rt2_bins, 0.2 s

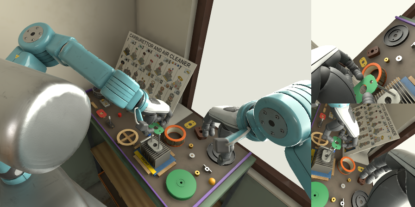R 403 -244 265, 0 0 -100, 76 65 0, 64, tips 15 8 124, 21 86 126, 4 86 125. L 455 -63 161, 1 1 -100, -94 33 -1, 16, tips 17 -25 107, 18 -67 108, 6 -44 65. Base. Camera 86 -267 620, 66 38 -64, 53 -85 4

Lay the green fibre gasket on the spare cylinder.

0 128 128 128 128 128 128 85 128 128 128 128 128 128 128 128 128 128 128 124 128 128 128 253 128 128 128 128 128 128 128 128 128 128 128 128
